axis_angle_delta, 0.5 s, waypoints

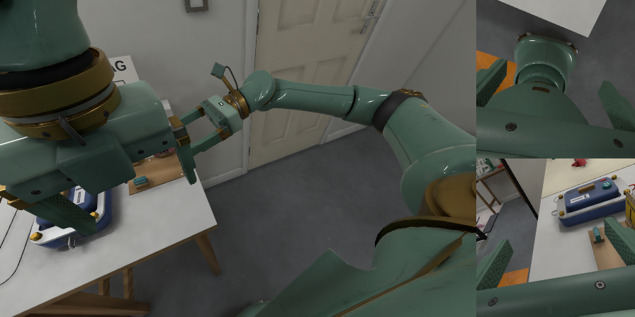R 506 -106 173, 5 97 -24, 98 -8 -15, 110. L 349 -7 242, 0 0 -100, 0 -100 0, 110. Base. Head -33 48. Camera 193 -43 435, 55 -36 -75, -55 -84 0

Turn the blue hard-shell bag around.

right position: -0.7 0.6 -4.0; rotation: -0.69 -0.53 0.49 16.0
left position: 0.0 0.0 0.0
